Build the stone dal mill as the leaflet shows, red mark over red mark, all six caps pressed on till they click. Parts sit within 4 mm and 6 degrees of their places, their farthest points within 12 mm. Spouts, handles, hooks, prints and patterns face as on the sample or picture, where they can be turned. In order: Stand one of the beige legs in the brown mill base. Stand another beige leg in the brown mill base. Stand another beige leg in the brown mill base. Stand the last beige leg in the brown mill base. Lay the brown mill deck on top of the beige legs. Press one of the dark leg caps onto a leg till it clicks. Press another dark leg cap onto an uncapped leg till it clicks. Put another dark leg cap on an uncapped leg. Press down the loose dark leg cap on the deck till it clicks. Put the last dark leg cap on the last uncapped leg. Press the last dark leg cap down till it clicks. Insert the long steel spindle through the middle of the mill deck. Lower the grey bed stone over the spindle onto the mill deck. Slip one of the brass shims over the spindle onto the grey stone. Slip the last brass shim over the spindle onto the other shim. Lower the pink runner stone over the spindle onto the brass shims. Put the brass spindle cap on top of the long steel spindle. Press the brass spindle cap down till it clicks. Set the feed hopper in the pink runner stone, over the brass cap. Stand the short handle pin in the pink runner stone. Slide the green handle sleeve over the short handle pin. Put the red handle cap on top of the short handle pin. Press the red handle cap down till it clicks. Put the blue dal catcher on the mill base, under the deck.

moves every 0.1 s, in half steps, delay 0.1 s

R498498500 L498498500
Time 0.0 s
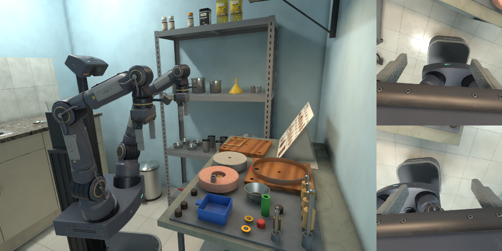C514 R463560433500600500482500402110e391529448 L494559527500600500483500401110e434533565

R498496500 L498496500
R498490500e500490500 L498490500e500490500
R498480500e500478498 L498480500e500478500
R496468501e498468498 L498468500e498468502
R496460501e500460500 L498460500e500460500
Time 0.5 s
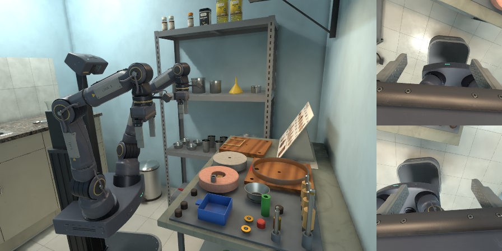C514 R463557433500600500482500402110e391527448 L494556527500600500483500401110e434531565

R498452500e503456504 L498452502e502456500
R498444502e507454507 L498444500e501454494
R498444502e505454505 L498444500e498454492
R498450500e503456504 L498450500e497454493
R498452500e502454502 L498452500e497454496
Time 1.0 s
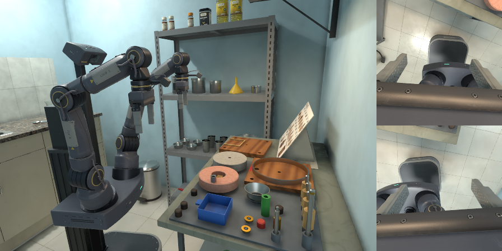C514 R463544433500600500482500402110e392516449 L494543527500600500483500401110e434520564

R498456500e500456500 L498456500e500456500
R498454500e500456500 L498454502e500456500
R498456500e500456500 L498456502e501458506
R498456502e500456500 L496454501e501456504
R498454502e500456500 L498454500e500456500
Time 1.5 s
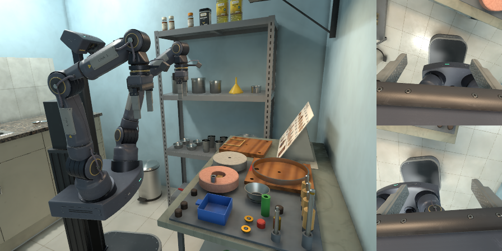C514 R463532432500600500482500402110e392504449 L494532527500600500483500401110e434508564

R498450500e500454502 L498450500e497452496
R496452501e500454502 L498452500e500454498
R498454500e500456502 L496454501e500456500
R498454500e500456500 L498454502e500456500
R498454500e500454500 L498454502e502456502
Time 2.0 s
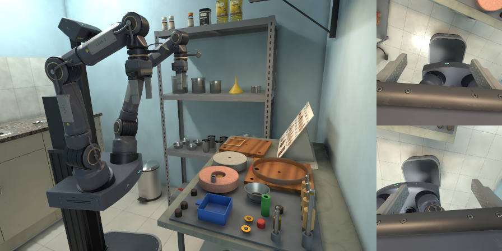C514 R463520433500600500482500402110e392493449 L494520527500600500483500401110e434497564

R496454501e500454500 L498454500e500454500
R496454501e500456500 L496454501e500456500
R498454500e500456500 L498454500e500456500
R498456502e500456500 L498456500e502458502
R498456502e500456502 L498456500e502458502
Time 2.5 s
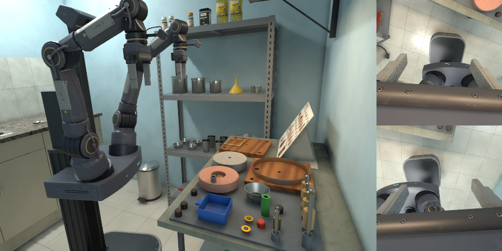C514 R463509432500600500482500402110e392481449 L494508527500600500483500401110e434485564

R496458501e498456500 L496456501e503458506
R496464501e497456496 L496462501e502458508
R498472500e495462495 L498472500e499462506
R498482500e498476498 L498484500e498476502
hold
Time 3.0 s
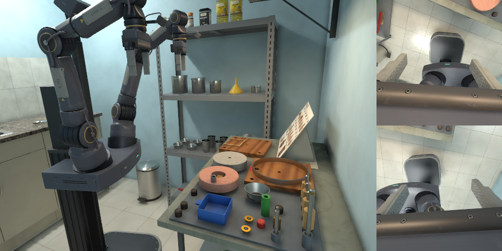C514 R463500433500600500482500402110e391470448 L494499527500600500483500401110e434474565

hold
L498496502
B503502501
B509507503
B518514505
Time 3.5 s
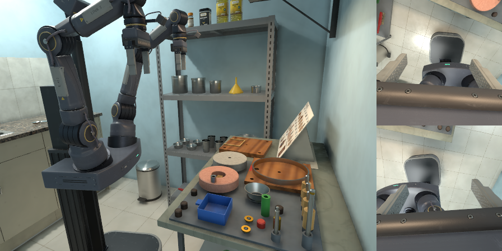C514 R463500433500600500482500402110e391469448 L494499527500600500483500401110e434473566

B527520508
B535526510
B541532513
B546536514
B551540515
